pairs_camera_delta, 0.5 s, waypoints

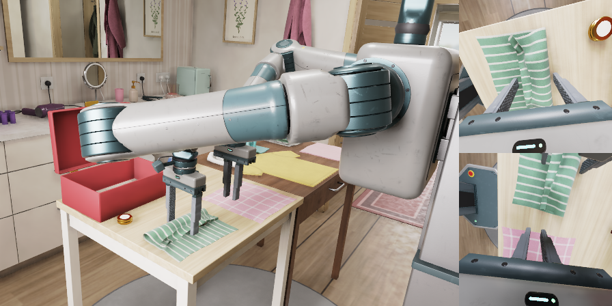R 6 131 1137, -7 95 30, -80 -23 55, 25. L -137 206 1043, -7 95 30, -77 -24 59, 88. Base. Camera 534, 7 -95 -30

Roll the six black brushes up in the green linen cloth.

R: position x=+0 y=+1 z=+0 rotation rx=+0.0 ry=+0.1 rz=-0.2 | L: position x=-1 y=+3 z=+1 rotation rx=+0.0 ry=-0.8 rz=-0.1 grip=-8 | base forward=+0 left=+0 turn_left=+0.0
